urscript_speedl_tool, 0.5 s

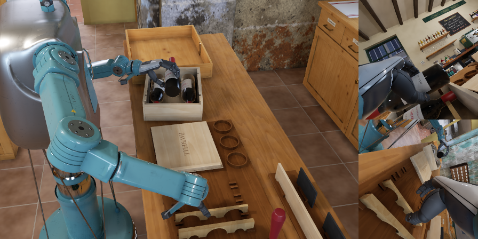R 72 837 698, 40 91 7, -17 0 99, 63, tips 15 8 124, 21 86 125, 4 86 126. L -29 784 1276, 77 60 -23, -61 79 -1, 53, tips 13 -10 124, 21 -78 125, 5 -78 126. Base. Camera 924, 0 61 79, 100 0 0

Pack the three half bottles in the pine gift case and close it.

speedl(in_tool([0.000, 0.000, 0.000, 0.00, 0.00, 0.00]), a=5) # right
rq_move(87) # right
set_thumb([0.000, 0.000, 0.000]) # right
set_index([0.000, 0.000, 0.000]) # right
set_middle([0.000, 0.000, 0.000]) # right
speedl(in_tool([-0.012, 0.040, 0.030, -0.14, 0.24, -0.24]), a=5) # left
rq_move(154) # left
set_thumb([0.000, 0.000, 0.000]) # left
set_index([0.000, 0.000, 0.000]) # left
set_middle([0.000, 0.000, 0.000]) # left
set_base([0.000, 0.000, 0.000])
